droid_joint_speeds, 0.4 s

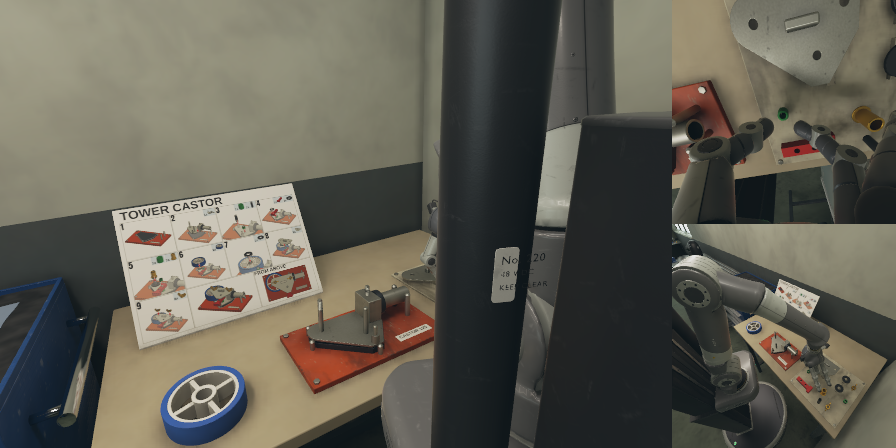R joints 0 7 -8 126 -13 55 58, 460 -55 62, 0 0 -100, 14 -99 0, 25, tips 0 -25 175, 30 125 157, 0 23 178, -30 125 157. Torso joints 679. Base. Camera -244 256 435, 95 -7 -31, -9 -99 -6

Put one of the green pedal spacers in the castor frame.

[0.00, 0.05, 0.00, 0.01, 0.03, -0.06, 0.02, 0.82, 0.000, 0.000, 0.000, 0.000, 0.000, 0.000, 0.000, 0.000, 0.000, 0.000, 0.000, 0.000, 0.000, 0.000, 0.000, 0.000]
